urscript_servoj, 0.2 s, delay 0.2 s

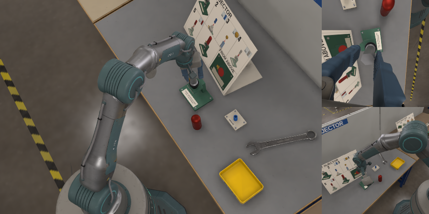R joints -41 41 92 0 46 -36, 484 394 181, 1 0 -100, -98 22 -1, 40. Torso joints 254. Base. Camera 347 -415 1680, -1 43 -90, 94 -31 -16
servoj([-0.7169, 0.7182, 1.6094, -0.0073, 0.8083, -0.6299])
rq_move(143)
set_torso([0.254])
set_base([0.000, 0.000, 0.0000])

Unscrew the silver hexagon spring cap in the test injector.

servoj([-0.7181, 0.7465, 1.5524, 0.0030, 0.8329, 0.3117])
